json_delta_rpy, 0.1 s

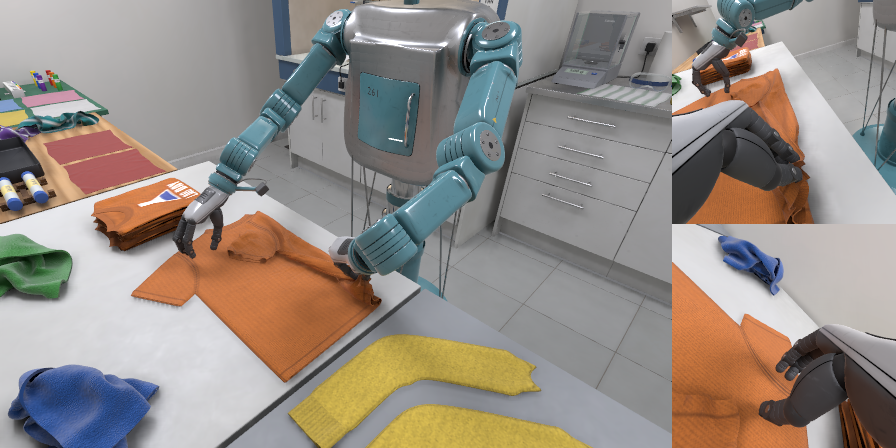R 675 -61 852, 20 2 -98, 98 8 20, 40, tips 15 19 125, 22 75 125, 4 75 125. L 501 260 876, -44 -8 -90, -17 99 0, 3, tips 14 -33 125, 21 -50 126, 5 -52 126. Base. Camera 941 654 1364, -58 -61 -54, -72 69 0

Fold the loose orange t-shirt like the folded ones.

{"right": {"position": {"x": 2.4, "y": 0.4, "z": 2.6}}, "left": {"grip": 0.00}}
